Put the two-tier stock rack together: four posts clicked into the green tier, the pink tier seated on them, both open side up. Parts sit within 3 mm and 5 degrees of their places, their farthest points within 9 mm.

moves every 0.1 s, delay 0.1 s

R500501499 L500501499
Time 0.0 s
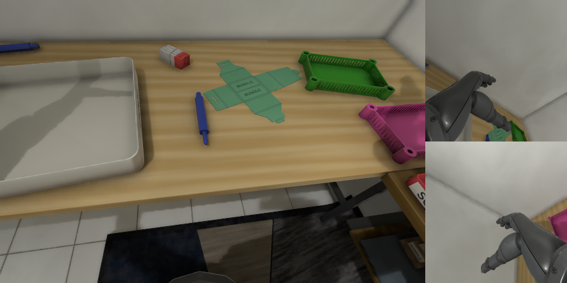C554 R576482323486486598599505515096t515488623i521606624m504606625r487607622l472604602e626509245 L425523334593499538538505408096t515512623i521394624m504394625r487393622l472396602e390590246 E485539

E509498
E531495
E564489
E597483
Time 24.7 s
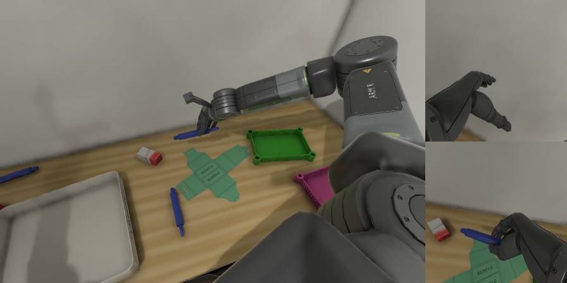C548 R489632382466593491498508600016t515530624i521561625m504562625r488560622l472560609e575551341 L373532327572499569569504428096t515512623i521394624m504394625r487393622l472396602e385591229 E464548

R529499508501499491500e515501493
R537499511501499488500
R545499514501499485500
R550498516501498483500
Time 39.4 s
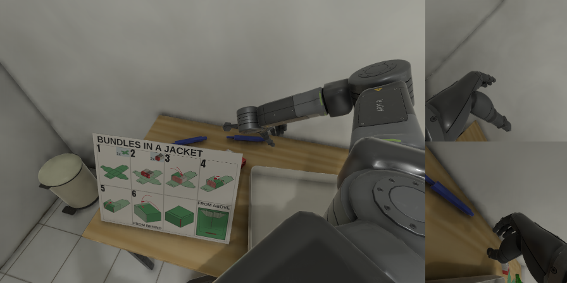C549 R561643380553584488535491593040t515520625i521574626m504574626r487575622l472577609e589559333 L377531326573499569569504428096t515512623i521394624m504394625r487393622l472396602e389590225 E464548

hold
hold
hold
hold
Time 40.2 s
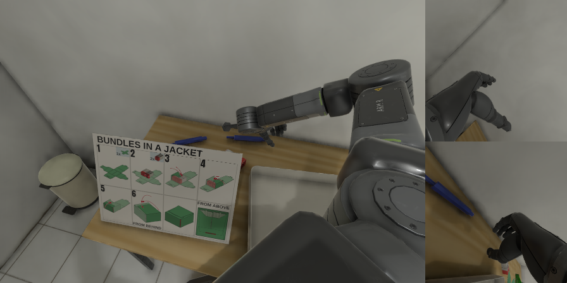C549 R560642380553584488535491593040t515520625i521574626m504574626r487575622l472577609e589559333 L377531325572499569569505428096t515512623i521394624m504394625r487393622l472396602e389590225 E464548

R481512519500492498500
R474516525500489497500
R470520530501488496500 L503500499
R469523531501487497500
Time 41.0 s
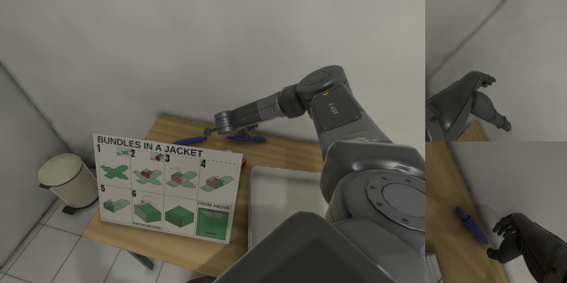C549 R542655400560580501511490599040t515520625i521574626m504574626r487575622l472577609e567567341 L377531325572499569569504428096t515512623i521394624m504394625r487393622l472396602e389590225 E464548

hold
R501503500501499500500
hold
R502501499
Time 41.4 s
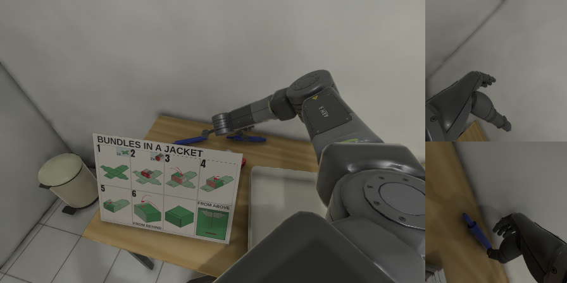C549 R540658402561580503508490599040t515520625i521574626m504574626r487575622l472577609e563569342 L377531325572499569569505428096t515512623i521394624m504394625r487393622l472396602e389590225 E464548

hold
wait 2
R504501500
hold
hold
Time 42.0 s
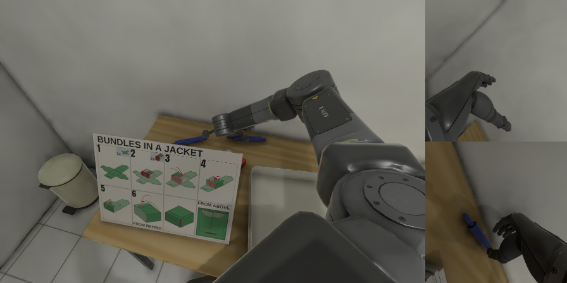C549 R540658402561579504508489599040t515520625i521574626m504574626r487575622l472577609e563570342 L377531325572499569569505428096t515512623i521394624m504394625r487393622l472396602e389590225 E464548

hold
R502505500
R502509501
R502514502
R502517502
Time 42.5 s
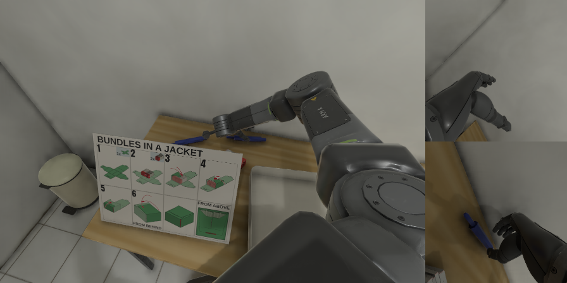C549 R541660403561579504508489599040t515520625i521574626m504574626r487575622l472577609e562571342 L377531325572499569569505428096t515512623i521394624m504394625r487393622l472396602e389590225 E464548

R502519501
R502517500t500504500i500496500m500497500r500497500l500498500
R502513499t500510500i500490500m500491500r500491500l500492500
R502509499t500513500i500486500m500487500r500487500l500488500
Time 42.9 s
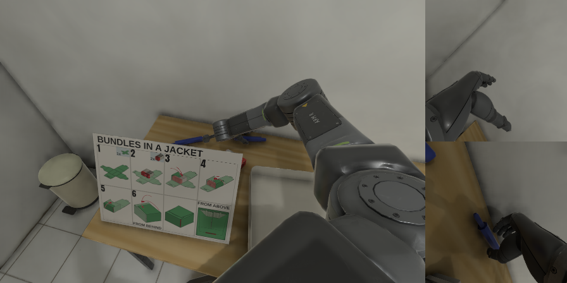C549 R541667404561579504508490599039t515520625i521573626m504574626r487574622l472577609e559575341 L377531325572499569569504428096t515512623i521394624m504394625r487393622l472396602e389590225 E464548

Rt500512500i500490500m500487500r500487500l501488500
R502502499t500505500i500493500m500494500r500494500l501494500
Rt501503499i500495499m500499499r500494500l501493500
Rt501511496i499492497m500498498
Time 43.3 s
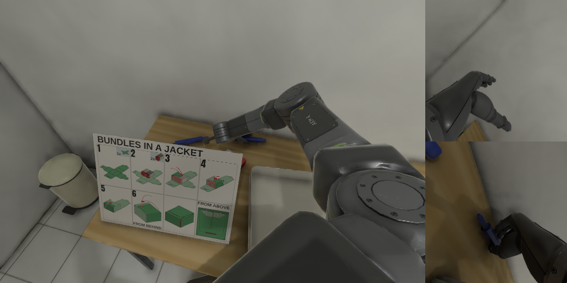C549 R541669404561579504508489599019t515529625i521563627m504563627r487560622l473564609e558576341 L377531325572499569569505428096t515512623i521394624m504394625r487393622l472396602e389590225 E464548

Rt502518494i499489496m500496498l500495500
R502500498t502520494i499488496m501495498
R502495497t502519494i500487496m501493498r500498499l500498500
R500488496t501516495i500488496m501494498
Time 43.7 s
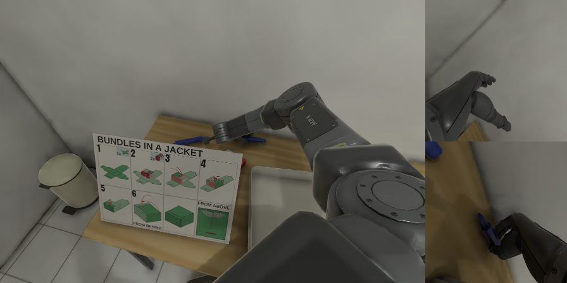C549 R541669404561579504508489599017t515531624i521563626m504563626r487557622l473558609e558576341 L377531325572499569569505428096t515512623i521394624m504394625r487393622l472396602e389590225 E464548

R498481494500500502500t501513496i499490497m500495498
R494475492500499505500
R489469490500499508500i499490497
R483466488501498511500
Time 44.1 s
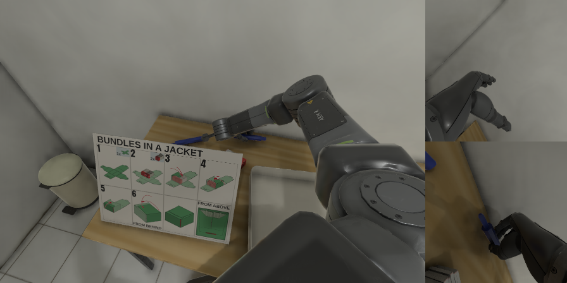C549 R538660401557582505507489599017t515530624i521562626m504563626r487555621l473557609e565569341 L377531325572499569569505428096t515512623i521394624m504394625r487393622l472396602e389590225 E464548

R477464487501497515500t501516495i500489496
R475464486501497517500t502517494i499488496m500495498
R472463485501497519500t502519494i499487496m500494498
R472463484502497519500
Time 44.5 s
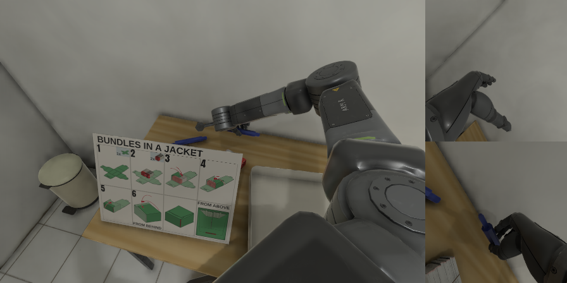C549 R529648397541591508506489599017t515530624i521562626m504563626r487555621l473557609e573563340 L377531325572499569569505428096t515512623i521394624m504394625r487393622l472396602e389590225 E464548

R472463485502496519500
R472464485502496519500
R472464485501496520500
R472464485501496520500t501513496i500490497m501495498
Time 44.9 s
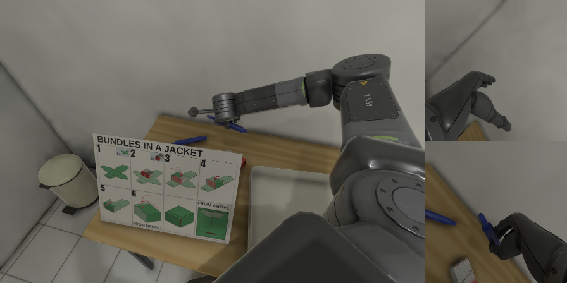C549 R516632391516598512504487599017t515531624i521562626m504562626r487555621l473557609e581557337 L377531325572499569569505428096t515512623i521394624m504394625r487393622l472396602e389590225 E464548

R472464485501496519500t501514496e499492501
R474466486502497518500t501513496e495492503
R476470488502497517500i499490497
R481477490501498514500
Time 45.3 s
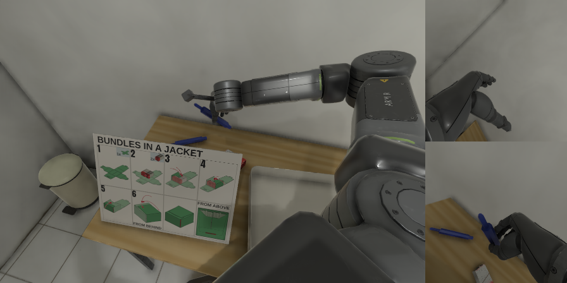C549 R502618385488598515502486599017t515530624i522562626m504563626r487555621l473557609e587554335 L377531325572499569569505428096t515512623i521394624m504394625r487393622l472396602e389590225 E464548

R486482492500498510500
R492489495500498507500
R498495498
hold
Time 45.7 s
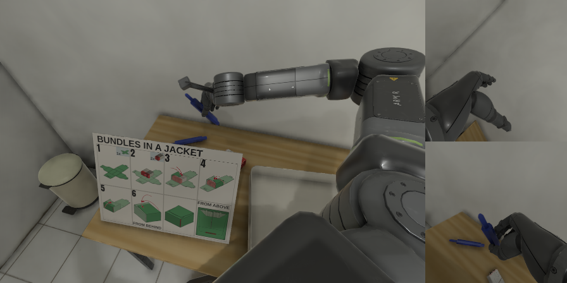C549 R495609382472595515502485599017t515530624i522562626m504562626r487555621l473557609e589553334 L377531325572499569569505428096t515512623i521394624m504394625r487393622l472396602e389590225 E464548

hold
hold
B498496496
B494490490
B490482483
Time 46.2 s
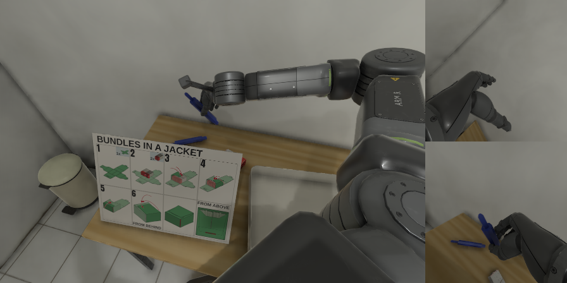C549 R495609382472595515501485599017t515530624i522562626m504562626r487555621l473557609e589553334 L377531325572499569569504428096t515512623i521394624m504394625r487393622l472396602e390590225 E464548

B486475476
B482467469
B478462463
B474457454
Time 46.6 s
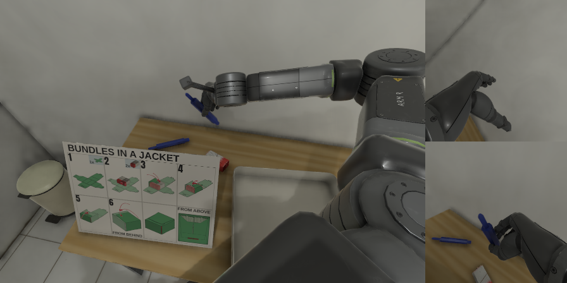C549 R496610379472595514502485599017t515530624i522562626m504562626r487555621l473557609e590553329 L378531323573500569569504427096t515512623i521394624m504394625r487393622l472396602e389591220 E464548

B468452446
B469449447
B468445446
B467442443
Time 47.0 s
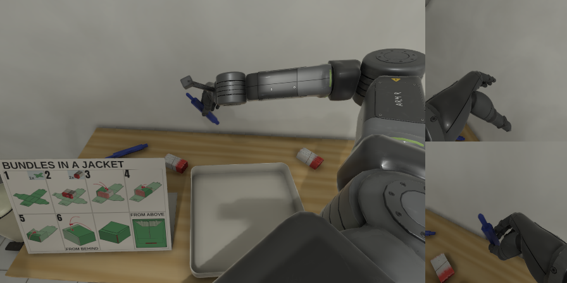C548 R496609384472595515502485599017t515530624i522562626m504562626r487555621l473557609e590554336 L378531327573499569569505428096t515512623i521394624m504394625r487393622l472396602e390591229 E464548

B465441441
B463440440
B462440440
B461438439
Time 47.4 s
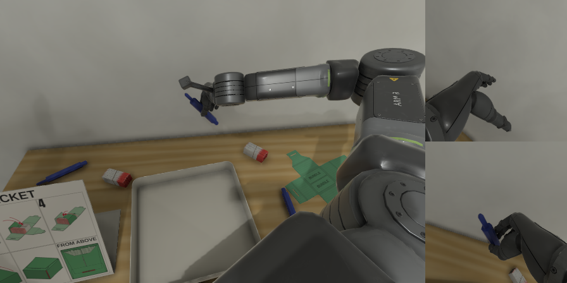C548 R493609383472595515501485599017t515530624i522562626m504562626r487555621l473557609e585554335 L376530326573499569569505428096t515512623i521394624m504394625r487393622l472396602e386591227 E464548

B465442441
B468446445
B470450449
B472453453
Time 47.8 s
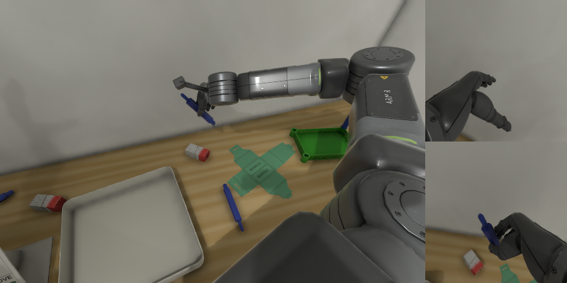C548 R490610385472595515501485599017t515530624i522562626m504562626r487555621l473557609e579554338 L372532327572499569569504428096t515512623i521394624m504394625r487393622l472396602e384591228 E464548

B475457457
B478462462
B481468468
B485474475
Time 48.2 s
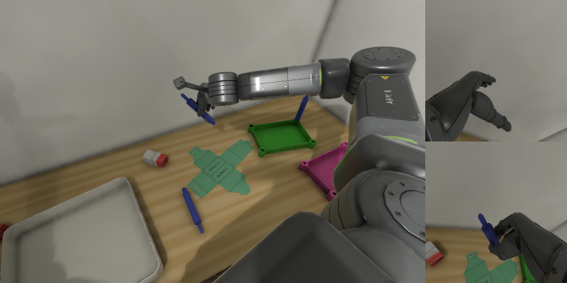C548 R490610385472595515501485599017t515530624i522562626m504562626r487555621l473557609e579554338 L373531327572499569569505428096t515512623i521394624m504394625r487393622l472396602e383591228 E464548

B490482482
Rt502514496 B494489489
hold
hold
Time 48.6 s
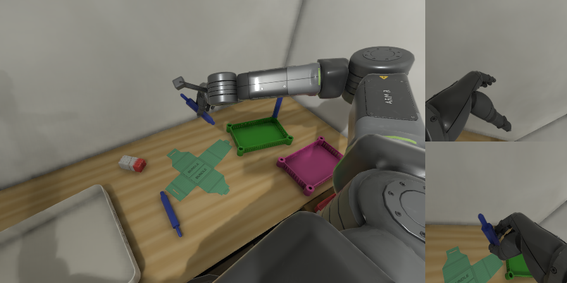C548 R489610384472595515501485599017t515530624i522562626m504562626r487555621l473557609e578554338 L372531327572499569569505428096t515512623i521394624m504394625r487393622l472396602e383591228 E464548

hold
hold
R503501499
hold
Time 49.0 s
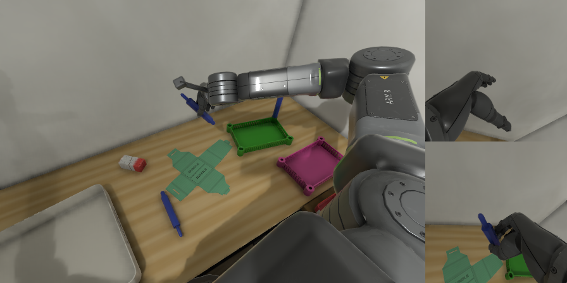C548 R490610385472595515501485599017t515530624i522562626m504562626r487555621l473557609e581554338 L373532328572499569569504428096t515512623i521394624m504394625r487393622l472396602e385591229 E464548

hold
hold
hold
hold
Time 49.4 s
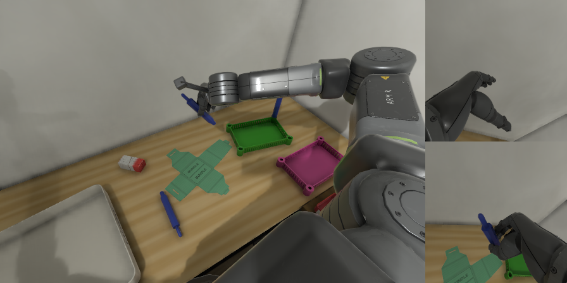C548 R490610385472595515501485599017t515530624i522562626m504562626r487555621l473557609e580554338 L373532327572499569569505428096t515512623i521394624m504394625r487393622l472396602e384591229 E464548

hold
R505503505500500502500
R510507511500500505500
R515512519500500509500
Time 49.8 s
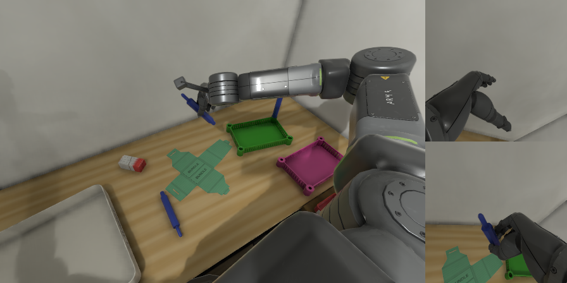C548 R491610385471595515501485599017t515530624i522562626m504562626r487555621l473557609e581554338 L373532327572499569569505428096t515512623i521394624m504394625r487393622l472396602e385591229 E464548

R517515523500500513500
R518518527499500516500
R519520529498500518500t502515496i499489497m500495498
R520522530497500519500t502517495i499488496
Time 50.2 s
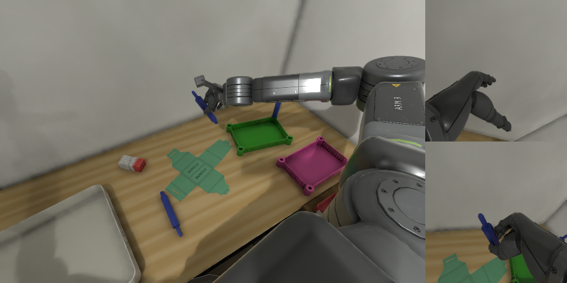C548 R496616394457589514504486599017t515530624i522562626m504562626r487555621l473557609e587557334 L373532327572499569569505428096t515512623i521394624m504394625r487393622l472396602e385591229 E464548

R523523530497500519500t503519494i499487495m500494497
R527524530497500517500
R531524531497500516500m500494498
R535525531496501514500t502519494i499488496m500495498
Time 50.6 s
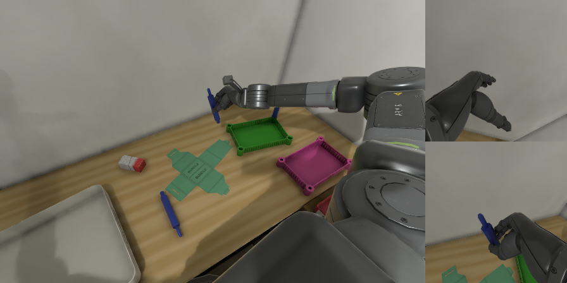C548 R505624407436576510506492600017t515530624i522561626m504562625r487555621l473557609e590561332 L373532328572499569569504428096t515512623i521394624m504394625r487393622l472396602e385591229 E464548

R534523528497501512500
R529520523498501508500
R523518517499500505500e485503510
R515514511499500503500e488502507
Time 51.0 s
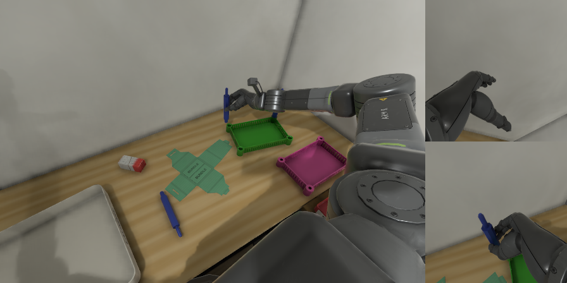C548 R518634418424565507507498600017t515530624i521562626m504562625r487555621l473557609e587565333 L373532328572499569569505428096t515512623i521394624m504394625r487393622l472396602e384591229 E464548

R508511506500500502500e492503503
R503507501t501516495i499489496
Rt501513496i499490497m500496499
hold
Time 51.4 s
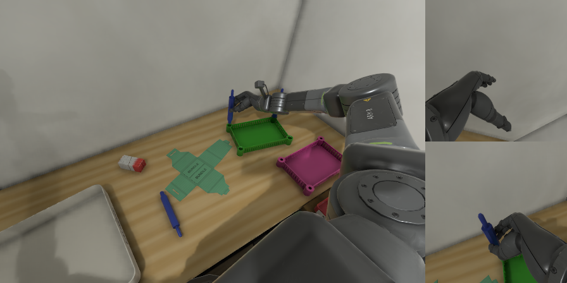C548 R522638422422562506507499600017t515530624i521562626m504562625r487555621l473557609e583567335 L373532327572499569569505428096t515512623i521394624m504394625r487393622l472396602e384591229 E464548

hold
hold
hold
R498500498
hold
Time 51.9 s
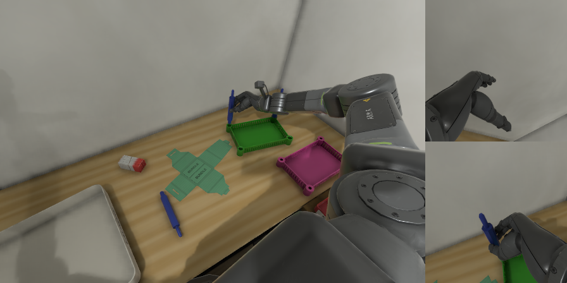C548 R522638422422562506507499600017t515530624i521562626m503562626r487555621l473557609e583567335 L373532327572499569569505428096t515512623i521394624m504394625r487393622l472396602e384591229 E464548

hold
hold
R500502498
R500505499500501499500
R499507499
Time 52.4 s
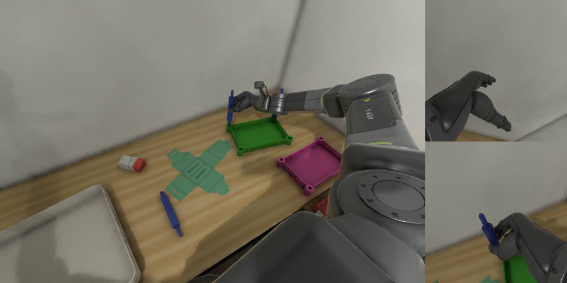C548 R521638422422562506507499600017t515530624i521562626m503562626r487555621l473557609e583567335 L373532327572499569569505428096t515512623i521394624m504394625r487393622l472396602e384591229 E464548

R499507499500500499500
R500508498
R500507499500500499500
R499506499
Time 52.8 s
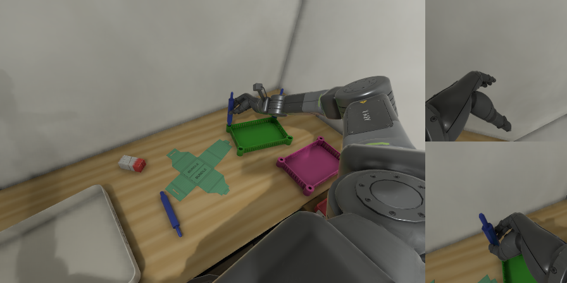C548 R522641422423563506508499600017t515530624i521562626m503562626r487555621l473557609e582569335 L373532327572499569569505428096t515512623i521394624m504394625r487393622l472396602e384591229 E464548

R499505499
R500504498
R500503498
hold
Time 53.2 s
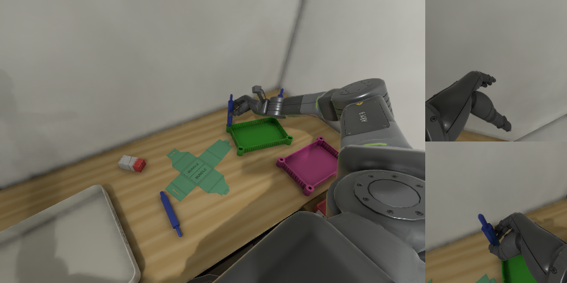C548 R521643422423564507508499600017t515530624i521562626m503562626r487555621l473557609e581570336 L373532327572499569569505428096t515512623i521394624m504394625r487393622l472396602e385591229 E464548

R500501499
hold
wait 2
R499501498t501521493i499486495m501494497
R499503498t502529489i499482493m501492496
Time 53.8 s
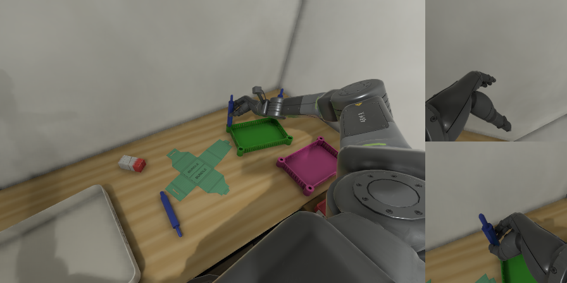C548 R522644422423564507508499600017t515530624i521562626m503562626r487555621l473557609e581571336 L373532327572499569569505428096t515512623i521394624m504394625r487393622l472396602e384591229 E464548

R500506499
R500507499t504529489m500491496
R500508499
R500508499i499481493
